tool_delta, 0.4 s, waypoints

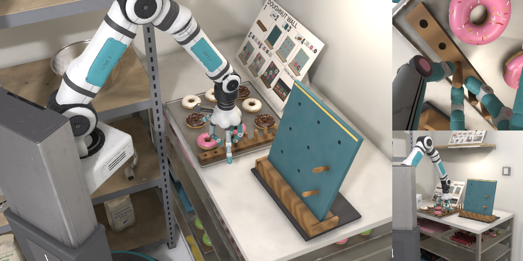R 66 1082 1181, 0 100 0, 93 0 36, 20, tips 0 -18 146, 113 -37 129, 10 14 147, -11 15 146, -111 -36 131. Base. Camera 1146, -2 66 75, 100 3 0

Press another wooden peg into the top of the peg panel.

R500500502500500500480t500507500i499500501m495493500r505494500l498500498 B500500500
